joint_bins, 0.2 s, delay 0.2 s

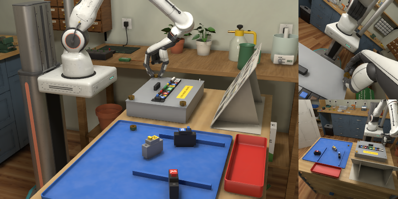R joints -19 25 106 -18 102 165, 416 157 93, -1 0 -100, -100 4 1, 18, tips 22 49 175, 33 88 177, 9 89 176, -14 57 89, -30 56 81. Torso joints 578. Base. Camera 953 -1416 599, -32 88 -36, 94 34 -2

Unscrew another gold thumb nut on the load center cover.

108 123 136 95 122 87 5 128 129 128 128 128 128 128 127 128 128 129 126 128 129 126 128 128 128 128
